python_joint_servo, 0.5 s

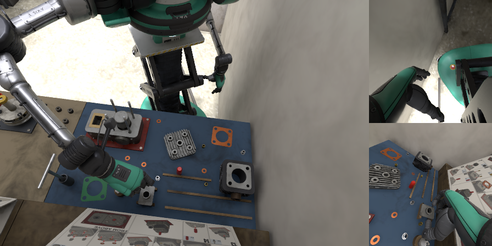R joints 97 73 -110 96 112 -40 -37, 505 -307 884, -3 1 -100, 68 73 -1, 24, tips 16 20 106, 16 74 107, 6 44 75, -10 41 66, -21 39 59. L joints -48 5 0 124 1 -75 34, 74 212 636, -59 -27 -76, -63 -43 65, 96, tips 15 12 123, 21 -106 124, 4 -106 125, -13 -107 122, -28 -104 102. Torso joints 270. Base. Camera 683 -263 1522, -42 24 -87, 40 91 6
right.servo_j([1.691, 1.270, -1.913, 1.671, 1.962, -0.706, -0.653])
right.gripper.move(0.024)
right.move_thumb(0.016, 0.020, 0.106)
right.move_index(0.016, 0.074, 0.107)
right.move_middle(0.006, 0.044, 0.075)
right.move_ring(-0.010, 0.041, 0.066)
right.move_little(-0.021, 0.039, 0.059)
left.servo_j([-0.846, 0.085, -0.001, 2.157, 0.009, -1.312, 0.595])
left.gripper.move(0.096)
left.move_thumb(0.015, 0.012, 0.123)
left.move_index(0.021, -0.106, 0.124)
left.move_middle(0.004, -0.106, 0.125)
left.move_ring(-0.013, -0.107, 0.122)
left.move_little(-0.028, -0.104, 0.102)
torso.move(0.270)
base.move(0.000, 0.000, 0.000)

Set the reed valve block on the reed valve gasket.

right.servo_j([1.592, 1.103, -1.908, 1.489, 1.988, -0.600, -0.673])
right.gripper.move(0.023)
right.move_thumb(0.017, 0.020, 0.106)
right.move_index(0.017, 0.073, 0.107)
right.move_middle(0.006, 0.044, 0.074)
right.move_ring(-0.011, 0.041, 0.066)
right.move_little(-0.021, 0.039, 0.060)
left.servo_j([-0.847, 0.085, -0.001, 2.158, 0.009, -1.313, 0.595])
